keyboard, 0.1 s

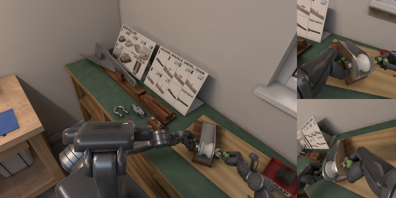R 350 836 506, -75 41 51, 63 26 73, 0, tips 21 44 80, 17 47 124, 6 43 74, -10 40 66, -22 39 60. L 248 854 562, 71 64 -28, -37 0 -93, 8, tips 15 -32 124, 15 -65 126, 7 -46 63, -11 -43 55, -22 -42 50. Base. Camera 941, 1 69 73, 100 -1 0

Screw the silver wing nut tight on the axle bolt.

L> x8 thumb -1 2 1 index -1 -2 0
